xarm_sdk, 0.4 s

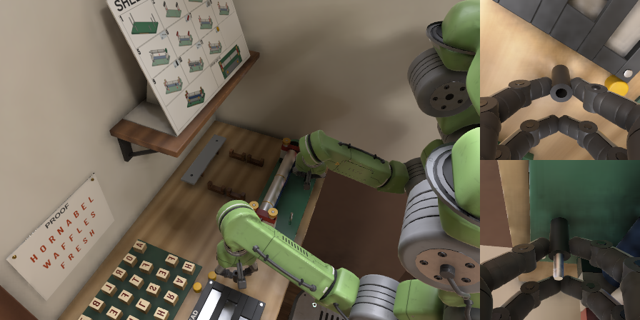R 308 -273 873, 6 -51 -86, 99 14 -2, 13, tips 19 -14 146, 18 14 146, -18 6 142, -18 -6 142. L 403 137 869, 7 -12 -99, 88 47 0, 11, tips 18 14 146, 18 -13 146, -18 -6 143, -18 5 143. Base. Camera 253 525 1678, 25 -66 -71, -93 -37 2
right.set_servo_cartesian([308.3, -272.8, 872.7, -178.9, 30.7, 98.6])
right.set_gripper_position(86)
right.move_thumb(18.5, -14.4, 146.1)
right.move_index(18.4, 14.3, 145.8)
right.move_middle(-18.4, 6.3, 142.4)
right.move_ring(-18.4, -6.3, 142.5)
left.set_servo_cartesian([402.5, 137.0, 868.9, -180.0, 8.1, 118.3])
left.set_gripper_position(75)
left.move_thumb(18.5, 14.0, 146.1)
left.move_index(18.4, -13.1, 145.6)
left.move_middle(-18.4, -6.2, 143.5)
left.move_ring(-18.4, 5.0, 143.3)
base.move(0.0, 0.0, 0.0)

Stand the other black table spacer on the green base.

right.set_servo_cartesian([307.5, -273.2, 872.5, -178.8, 30.6, 98.6])
right.set_gripper_position(132)
right.move_thumb(18.5, -19.2, 146.2)
right.move_index(18.4, 19.1, 145.9)
right.move_middle(-18.4, 11.9, 143.1)
right.move_ring(-18.4, -11.9, 143.2)
left.set_servo_cartesian([402.4, 137.2, 868.9, -180.0, 8.1, 118.3])
left.set_gripper_position(0)
left.move_thumb(18.5, 1.3, 140.9)
left.move_index(18.4, 4.6, 138.0)
left.move_middle(-18.4, 4.5, 137.6)
left.move_ring(-18.4, -5.4, 137.5)
base.move(0.0, 0.1, 0.0)
